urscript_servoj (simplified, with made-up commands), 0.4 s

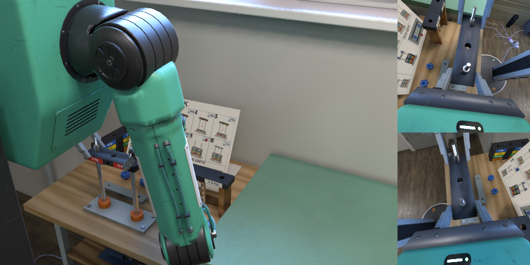R joints 2 11 -35 110 41 -78 130, 396 40 234, 2 64 -77, 100 -2 0, 56. L joints 10 54 -44 111 80 -55 -63, 400 197 227, -1 -64 -77, -100 2 0, 56. Torso joints 913. Base. Camera -443 -647 920, 77 42 -48, 48 -88 -1
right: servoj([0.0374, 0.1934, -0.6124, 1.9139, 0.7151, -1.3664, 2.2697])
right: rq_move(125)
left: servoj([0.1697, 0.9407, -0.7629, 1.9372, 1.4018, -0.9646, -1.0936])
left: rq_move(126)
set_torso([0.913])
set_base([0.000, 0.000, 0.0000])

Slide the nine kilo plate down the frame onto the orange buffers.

right: servoj([0.0345, 0.1941, -0.6124, 1.8914, 0.7255, -1.3477, 2.2460])
right: rq_move(149)
left: servoj([0.1674, 0.9327, -0.7684, 1.9212, 1.3963, -0.9601, -1.1050])
left: rq_move(149)
